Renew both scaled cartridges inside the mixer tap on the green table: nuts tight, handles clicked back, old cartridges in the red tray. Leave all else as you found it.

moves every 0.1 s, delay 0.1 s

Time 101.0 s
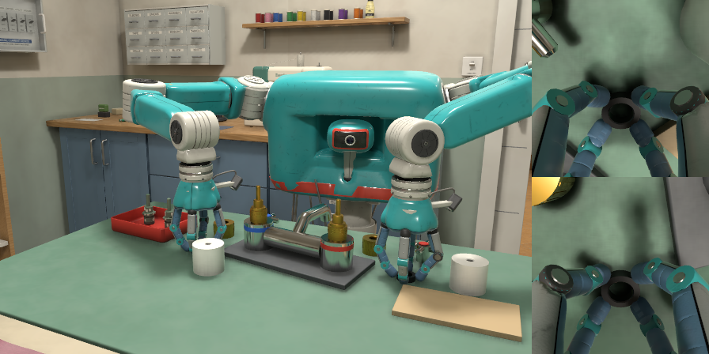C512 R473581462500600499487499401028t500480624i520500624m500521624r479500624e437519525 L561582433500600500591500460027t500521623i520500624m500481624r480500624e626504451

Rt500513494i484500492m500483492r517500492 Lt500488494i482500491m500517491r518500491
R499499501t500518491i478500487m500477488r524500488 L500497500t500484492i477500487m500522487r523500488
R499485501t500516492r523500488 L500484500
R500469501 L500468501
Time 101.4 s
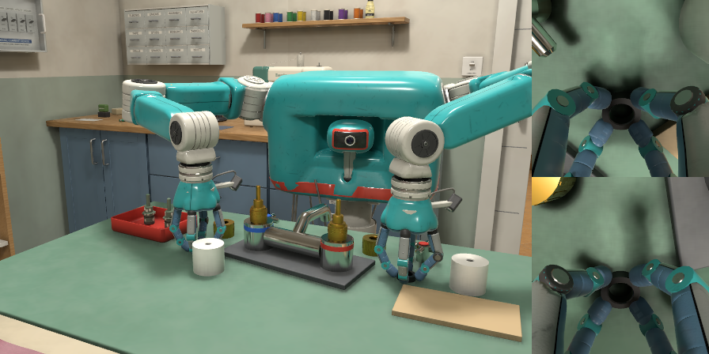C512 R472581462500600500487500401024t500482623i518500622m500519622r481500623e437519525 L560581432500600500592500460024t500520622i519500623m500483622r481500623e626504451

R500455501 L501454502e504476506
R501447501 L501447502e504473508
R503447501 L498448501e501476508
R507451501 L494452502
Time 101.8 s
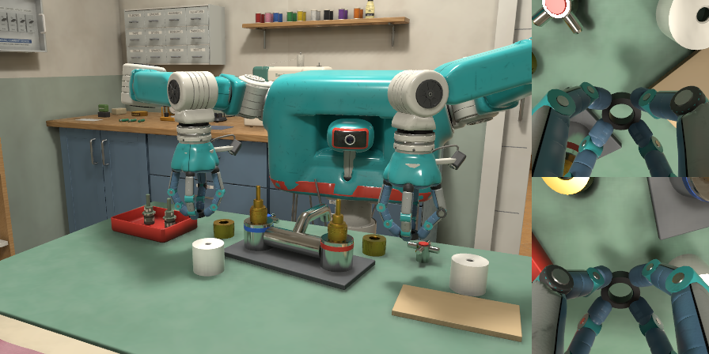C512 R473561462500600500487500401024t500482623i518500622m500519622r481500623e437511525 L560561432500600500592500460024t500520622i518500623m500483622r481500623e628495453

R516457500 L484457505
R528465500 L474464509
R538478501 L464477511500501500500
R545489501 L458489513500502500500
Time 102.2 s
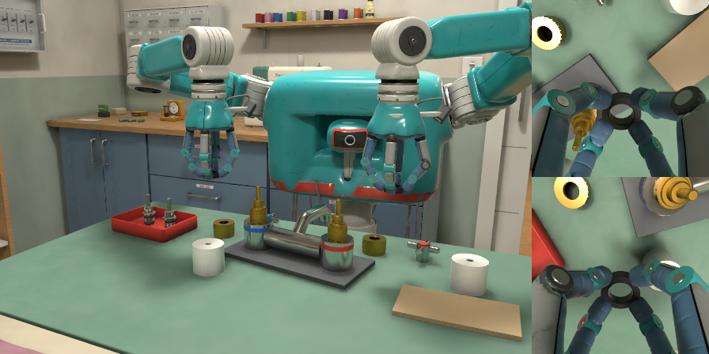C512 R482544462500600500487500401024t500482623i518500622m500519622r481500623e442502523 L552545435500600500591500459024t500520622i518500623m500483622r481500623e623487456

R542496501 L461497512
R534501501 L468501510500501500500
R524508501 L478508508
R514513501 L487513505
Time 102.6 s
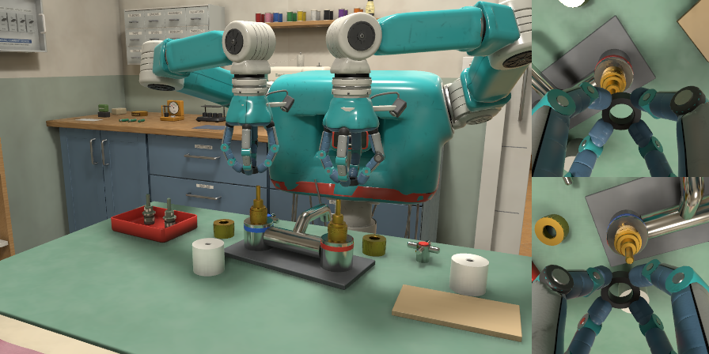C512 R498544462500600500487500401024t500482623i518500622m500519622r481500623e450500516 L536545439501600500590499457024t500520622i518500623m500483622r481500623e607487458

R507510501 L494510502
hold
L501499501
hold
